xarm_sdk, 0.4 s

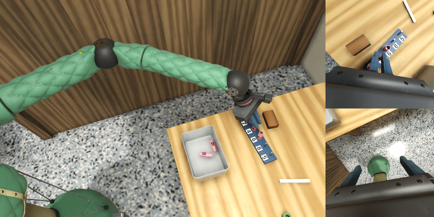R 619 -169 295, 0 0 -100, 0 -100 0, 110. L 1071 197 67, 34 -37 -86, -73 -68 0, 9. Camera 817 -199 956, -9 52 -85, 98 -11 -17
right.set_servo_cartesian([619.2, -168.5, 294.6, 179.9, 0.1, -0.1])
right.set_gripper_position(850)
left.set_servo_cartesian([1071.2, 197.0, 67.1, 180.0, -30.3, -47.1])
left.set_gripper_position(73)

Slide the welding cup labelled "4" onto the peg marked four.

right.set_servo_cartesian([619.1, -168.6, 294.4, 179.9, 0.1, -0.1])
left.set_servo_cartesian([1070.9, 197.6, 61.6, 180.0, -30.3, -47.1])
left.set_gripper_position(0)
